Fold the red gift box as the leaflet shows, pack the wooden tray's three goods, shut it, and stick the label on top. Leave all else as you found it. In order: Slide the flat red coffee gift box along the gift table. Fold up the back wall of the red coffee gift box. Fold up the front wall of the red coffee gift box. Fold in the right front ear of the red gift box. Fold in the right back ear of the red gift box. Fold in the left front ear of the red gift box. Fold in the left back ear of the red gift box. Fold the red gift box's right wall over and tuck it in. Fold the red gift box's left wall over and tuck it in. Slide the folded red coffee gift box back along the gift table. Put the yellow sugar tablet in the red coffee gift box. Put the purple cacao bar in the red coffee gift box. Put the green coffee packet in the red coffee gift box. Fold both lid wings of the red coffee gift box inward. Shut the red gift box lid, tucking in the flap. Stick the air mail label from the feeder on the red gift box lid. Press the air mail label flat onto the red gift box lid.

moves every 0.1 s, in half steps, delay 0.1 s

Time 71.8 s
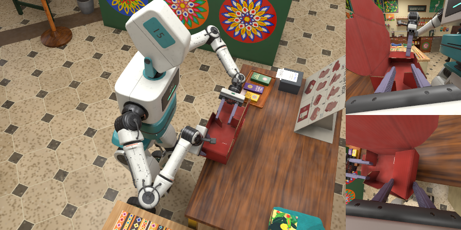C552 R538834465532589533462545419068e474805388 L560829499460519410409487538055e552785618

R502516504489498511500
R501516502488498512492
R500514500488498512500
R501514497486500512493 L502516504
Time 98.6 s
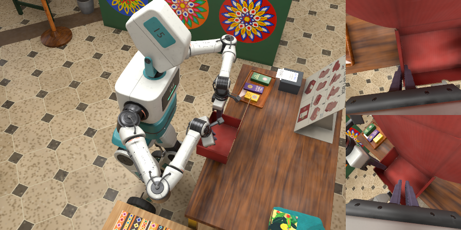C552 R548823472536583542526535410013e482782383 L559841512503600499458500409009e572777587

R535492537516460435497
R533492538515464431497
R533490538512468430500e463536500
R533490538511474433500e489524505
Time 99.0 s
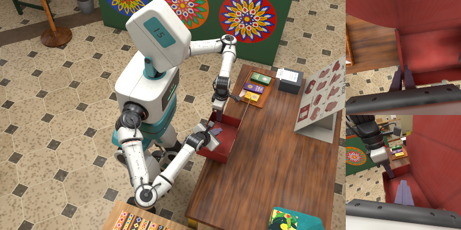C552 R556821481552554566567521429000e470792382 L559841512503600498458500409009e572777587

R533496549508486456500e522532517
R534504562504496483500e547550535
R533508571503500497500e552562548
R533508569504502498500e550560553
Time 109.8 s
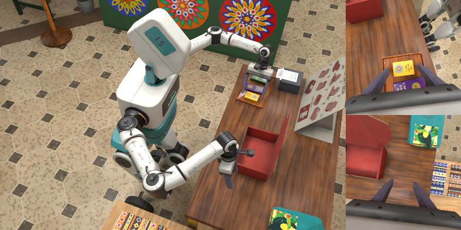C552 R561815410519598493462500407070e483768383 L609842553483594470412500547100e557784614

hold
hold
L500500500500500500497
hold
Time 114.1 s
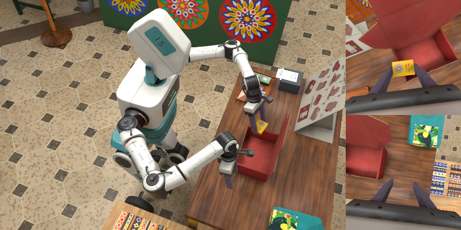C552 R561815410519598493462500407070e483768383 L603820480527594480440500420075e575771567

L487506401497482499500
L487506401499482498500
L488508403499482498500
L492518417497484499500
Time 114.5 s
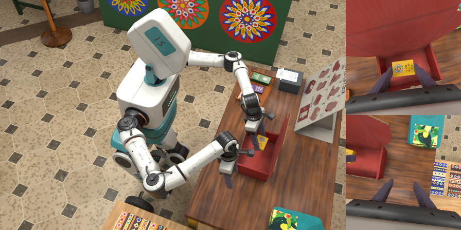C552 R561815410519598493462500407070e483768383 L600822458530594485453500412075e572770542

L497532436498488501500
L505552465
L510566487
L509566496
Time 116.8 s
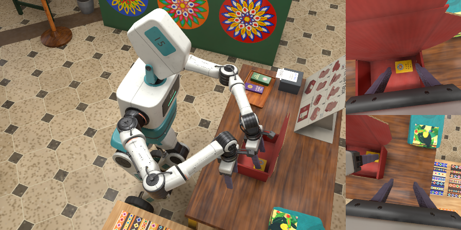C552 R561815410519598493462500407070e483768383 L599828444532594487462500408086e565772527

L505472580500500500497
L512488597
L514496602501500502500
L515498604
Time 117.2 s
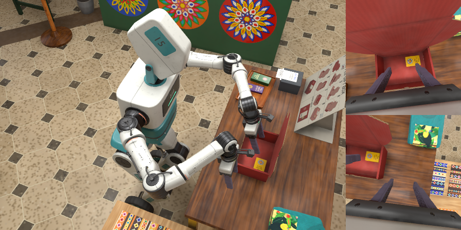C552 R561815410519598493462500407070e483768383 L599820460533593486461500408083e572769543

L516498606
L514498607
L513498605
L515498604501500502497e490502597
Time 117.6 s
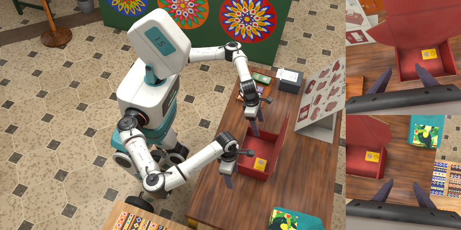C552 R561815410519598493462501407070e483768383 L603819483532594486461500408083e575770566

L515498604e483500596
L515498604
L514500602
L514504602503500501500
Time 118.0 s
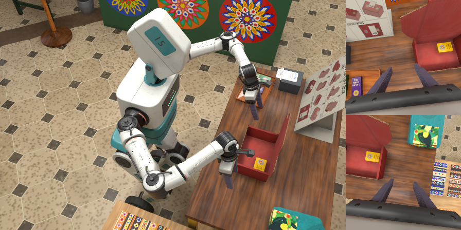C552 R561815410519598493462501407070e483768383 L606819507532594486461499408080e571771589

L514506602503500501497
L514506602
L513506605
L513506605
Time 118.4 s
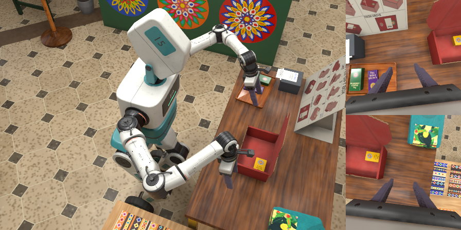C552 R561815410519598493462501407070e483768383 L609819527532594486461500408077e562774608

L514506602
L514506602
L515506604500500500497
L515506604
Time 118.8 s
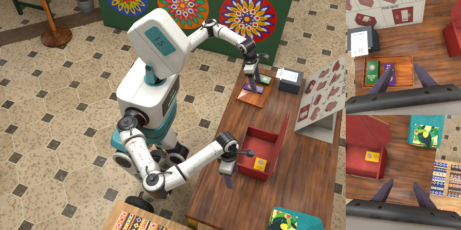C552 R561815410519598493462501407070e483768383 L612821553532594486461500408077e550776622

L511504580
L506502536
hold
L499500498
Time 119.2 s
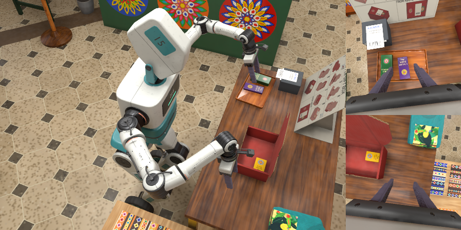C552 R560815410519598493462500407070e483768383 L614822569532594486460499408074e540777629

hold
hold
hold
L500528500
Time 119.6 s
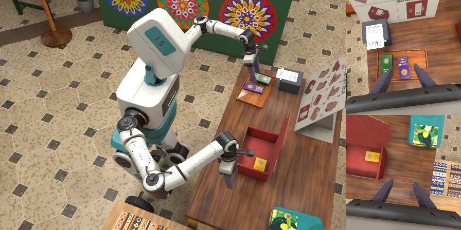C552 R561815410519598493462500407070e483768383 L614822569532594486461500408074e541777629

L500556500500502500500
L501568502
L500564500
L498554501
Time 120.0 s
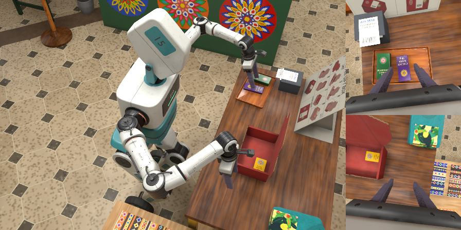C552 R561815410519598493462500407070e483768383 L614834569531594486460500408074e539778630

L498544501
L501536502
L500528500500500500497
L500516500
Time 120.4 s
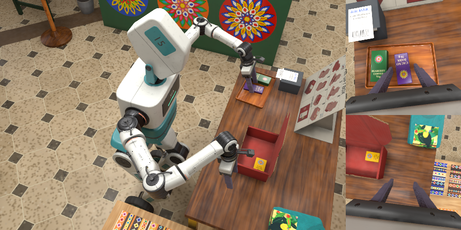C552 R561815410519598493462500407070e483768383 L614843569531594486460500408074e539779631

hold
L500500500
L500500500500500500497
hold
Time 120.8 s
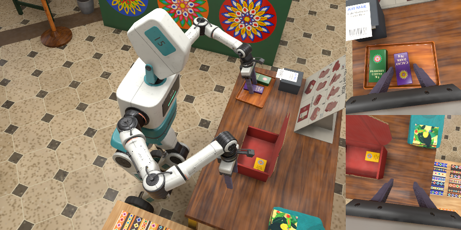C552 R561815410519598493462500407070e483768383 L614844569531594486460500408068e539780631

L500500500500500500497
hold
L500500500500500500497
hold
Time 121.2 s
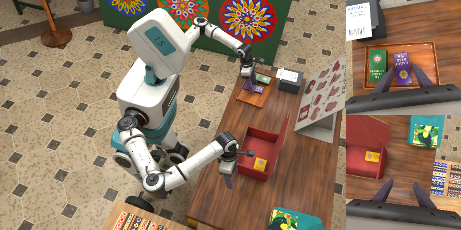C552 R561815410519598493462500407070e483768383 L614844569531594486460500408062e539780631

L500500500500500500497
hold
L500500500500500500497
hold
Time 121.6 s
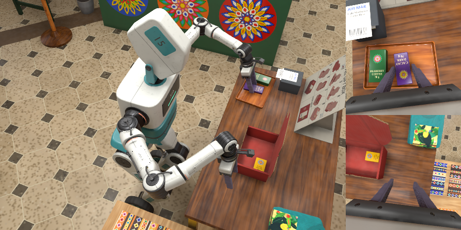C552 R561815410519598493462500407070e483768383 L614844569531594486460500408059e539780631

L500500500500500500497
hold
L500500500500500500497
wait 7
L499470492
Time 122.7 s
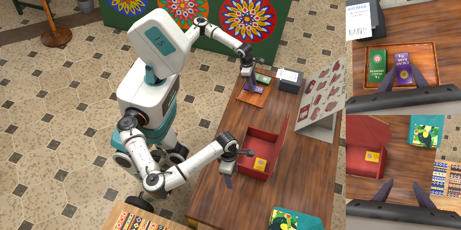C552 R561815410519598493462500407070e483768383 L614844569531594486460500408052e539780631

L499440481
L497426460
Re500502500 L495424440e541484472
L491438421
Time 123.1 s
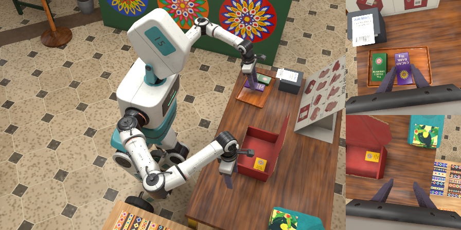C552 R560815410519598493462500407070e483768383 L614834565531594486460500408052e541779629

L491458411
L492476402
L490484398
L490486396e557486429
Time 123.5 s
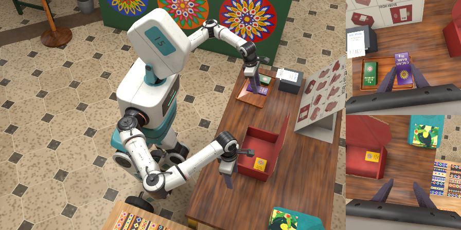C552 R561815410519598493462500407070e483768383 L612823545531594486460500408052e554776618

L491486395e553482424
L491486395500498500500
L490488396
L490496396
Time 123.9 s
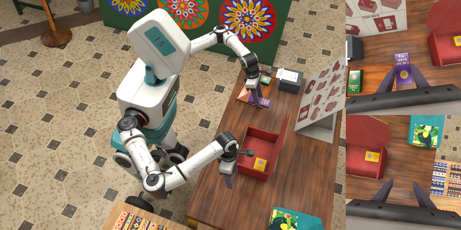C552 R561815410519598493462500407070e483768383 L610820522531594487461500408052e566773601

L490504396
L490508396
L490508396
L491506395
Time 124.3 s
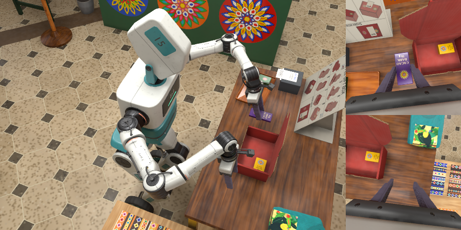C552 R561815410519598493462500407070e483768383 L607821499531594487461500408052e574771580

L492508397
L492516408
L495526426
L504548457
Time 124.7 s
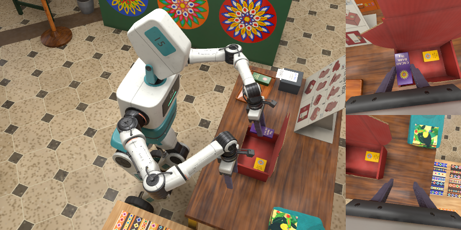C552 R561815410519598493462500407070e483768383 L605823476531594487461500408052e575771559

L508568484e501526491
L509570496
L508560499
L504550500
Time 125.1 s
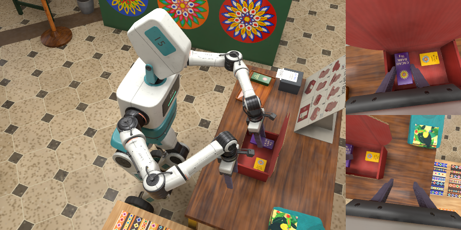C552 R561815410519598493462500407070e483768383 L607836470531594487461500408052e575777553

L501538502
L500518500
hold
hold
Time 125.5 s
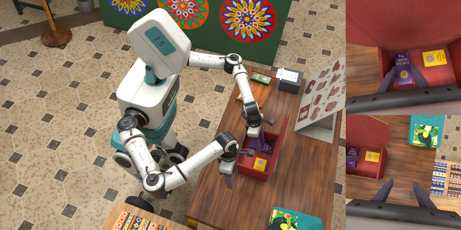C552 R561815410519598493462500407070e483768383 L607845470531594487461500408052e575781554

hold
L500500500
L500500500500500500511
hold
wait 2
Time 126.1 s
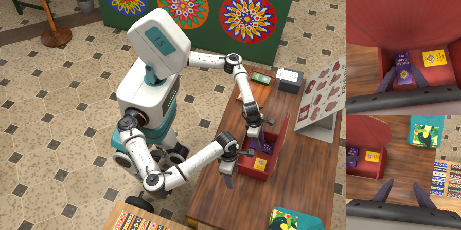C552 R561815410519598493462500407070e483768383 L607845470531594487461500408063e575781554

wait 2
L500494500
L498464501
L494428502
L487406505
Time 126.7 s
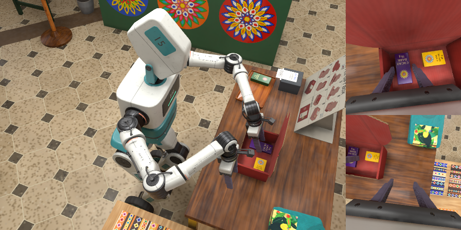C552 R561815410519598493462500407070e483768383 L607841470531594487461500408063e575779554

L484404513
L493430542
L507462575500502500504
L517482595500504500500
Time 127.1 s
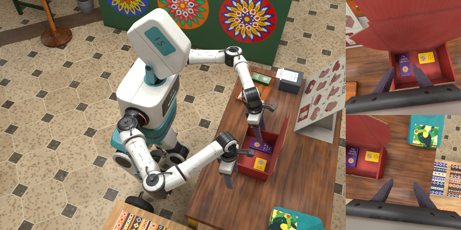C552 R560815410519598493462501407070e483768383 L605822475532594487461500408063e575770558

L520490602500504500506
L521492604501504502500
L522492606
L522494606503504501500
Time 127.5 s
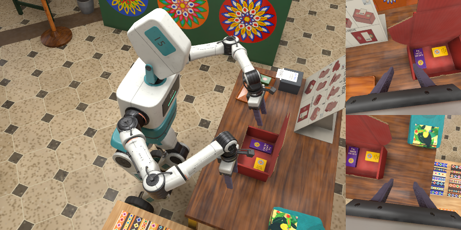C552 R561815410519598493462501407070e483768383 L609819497531594485458500409069e574771579

L521494604502504499504
L521492604500504500500
L521492604
L522498606501504502500e458502571
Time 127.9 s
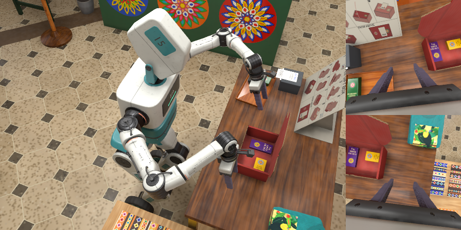C552 R561815410519598493462501407070e483768383 L614817520531594484455500411073e567773599

L524502605503504501504e455504568
L524502605502502499500e455506560
L521504604500504500500
L521506604500504500500
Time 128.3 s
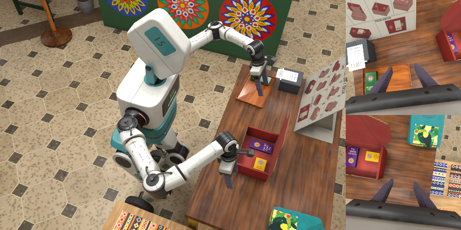C552 R561815410519598493462501407070e483768383 L619817544530594484453500412077e557774614

L521506604500504500505
L522504606
L522504606502502499500
L521504604502504499500
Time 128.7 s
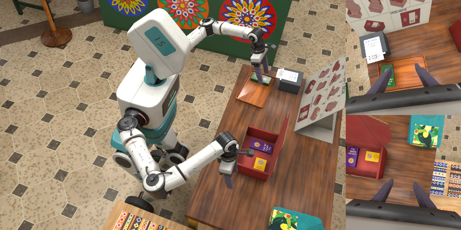C552 R561815410519598493462501407070e483768383 L624818567530594482450499413082e547776625

L521504597
L514504559500502500500
L503502518
hold
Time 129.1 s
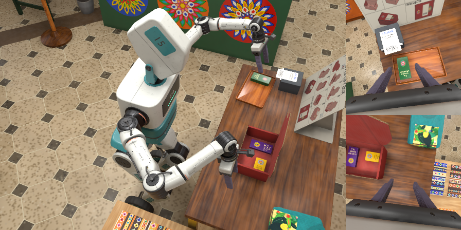C552 R561815410519598493462500407070e483768383 L628819587529594481448499415082e542777629

hold
L499528498503498501500
L499556498503496501500
L499568498500494500500
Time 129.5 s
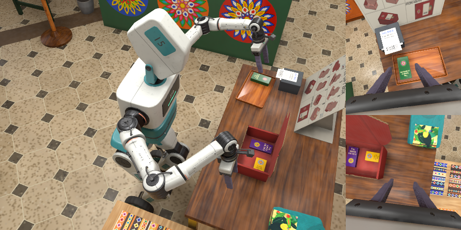C552 R560815410519598493462500407070e483768383 L627821587529594482448500415082e542777629

L499564498497494499500
L499554498499496498500
L500544500500498500500
L500536500
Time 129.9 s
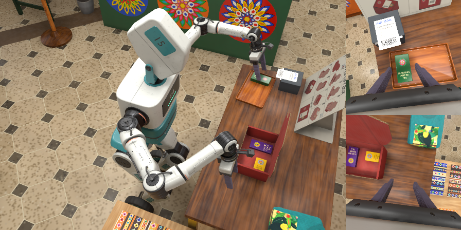C552 R561815410519598493462500407070e483768383 L627835586530594483452500413082e540779630

L500528500500500500497
L500516500
hold
hold
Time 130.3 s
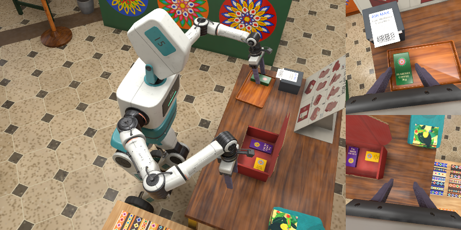C552 R561815410519598493462500407070e483768383 L627841586530594483452500412082e539780630

L500500500500500500497
hold
L500500500500500500497
hold
